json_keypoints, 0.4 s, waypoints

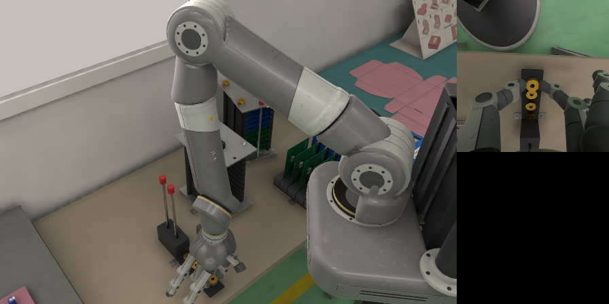R 370 -24 812, 3 3 -100, 68 73 4, 22, tips 0 -25 176, 30 111 167, 0 21 178, -30 112 167. Base. Camera 265 623 1826, 8 -75 -66, -99 -12 1
{"arm": {"points": [366.3, -27.9, 931.7, 355.5, -39.5, 810.9, 384.2, -8.8, 812.7], "thumb": [0.0, -24.6, 175.8], "index": [30.3, 111.5, 167.2], "middle": [0.0, 20.8, 178.0], "ring": [-30.3, 112.3, 167.3]}, "base": [0.0, 0.0, 0.000]}

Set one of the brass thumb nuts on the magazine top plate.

{"arm": {"points": [370.1, -47.7, 1031.7, 362.9, -54.0, 911.3, 381.6, -34.0, 912.2], "thumb": [0.0, -20.7, 174.8], "index": [30.3, 106.6, 170.5], "middle": [0.0, 14.6, 176.2], "ring": [-30.3, 107.8, 169.5]}, "base": [0.0, 0.0, -0.001]}
